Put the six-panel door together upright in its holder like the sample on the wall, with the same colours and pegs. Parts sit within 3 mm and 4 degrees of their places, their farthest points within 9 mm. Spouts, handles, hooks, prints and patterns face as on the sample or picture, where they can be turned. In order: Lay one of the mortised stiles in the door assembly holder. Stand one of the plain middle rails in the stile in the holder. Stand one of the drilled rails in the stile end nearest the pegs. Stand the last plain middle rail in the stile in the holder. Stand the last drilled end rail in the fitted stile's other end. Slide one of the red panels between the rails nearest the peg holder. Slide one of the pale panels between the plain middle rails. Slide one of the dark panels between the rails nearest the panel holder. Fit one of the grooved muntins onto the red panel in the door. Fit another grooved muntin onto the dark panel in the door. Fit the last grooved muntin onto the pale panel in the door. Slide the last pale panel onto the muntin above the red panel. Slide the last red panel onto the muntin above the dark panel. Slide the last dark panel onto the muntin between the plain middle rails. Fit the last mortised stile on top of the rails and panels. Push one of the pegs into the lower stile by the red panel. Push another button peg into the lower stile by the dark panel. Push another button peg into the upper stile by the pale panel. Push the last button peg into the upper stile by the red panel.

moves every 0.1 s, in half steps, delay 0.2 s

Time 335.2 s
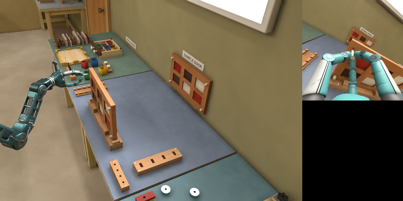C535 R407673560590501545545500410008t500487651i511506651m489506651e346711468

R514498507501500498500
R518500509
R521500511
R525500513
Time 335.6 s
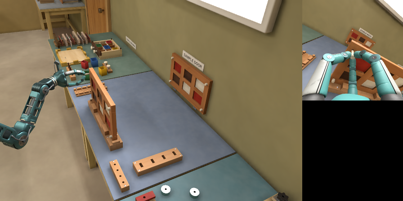C535 R410673562590499544544500410008t500487651i511506651m489506651e347710468

R527500513
R527500513
R530500513
R533502514
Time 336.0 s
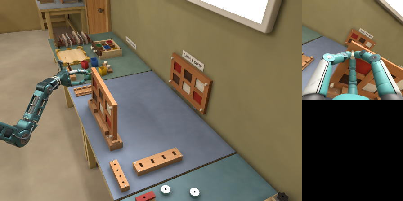C535 R414673564590499544544500410008t500487651i510506651m489506651e349708470

R535502515
R532500516
R527500513
hold
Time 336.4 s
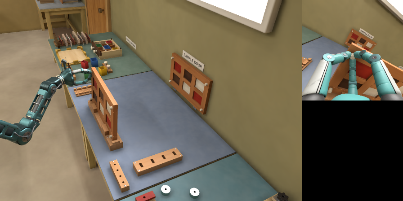C535 R418673566590499544544500410008t500488651i510506651m489506651e352706472

hold
R512500504
R497500496
R487502491
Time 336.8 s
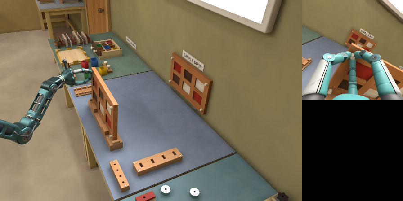C535 R419673566590499544544500410008t500488651i511506651m489506650e352706473

R474500485
R465500480
R467498481
R478500491
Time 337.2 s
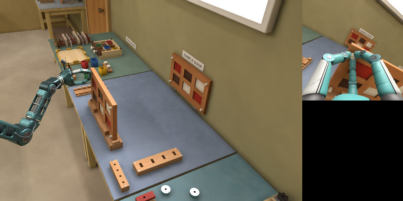C535 R416673565590499544544500410008t500487651i510506651m489506651e350708471

R490500497
hold
hold
R503498504
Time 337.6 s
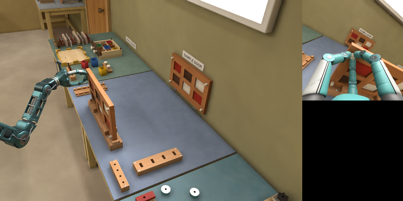C535 R412673562590499544544500410008t500488651i510506651m489506651e348709469

R514498507
R520498510
R520500510
R513500506
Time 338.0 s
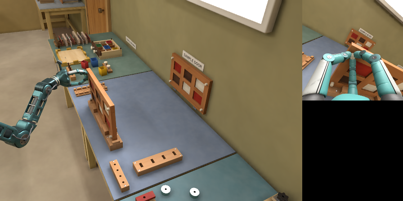C535 R413673563590499544544500410008t500488651i510506651m489506651e349709470

hold
hold
hold
hold
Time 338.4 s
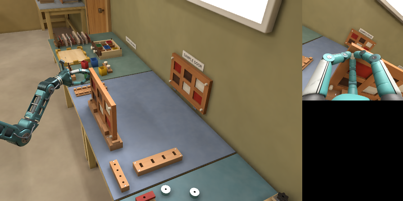C535 R415673564590499544544500410008t500488651i510506651m489506651e350708471

hold
R502500501
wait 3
Rt500512493i484491489m517490489
Rt500499500i499500500m501500500
Ri501500500m499500500
Rt500499500i501501500m499501500
Rt500499499i501501499m499501499
Rt500498499i502501499m498501499
Rt500490500i509505500m492505500
Rt500485501i514508501m486508501
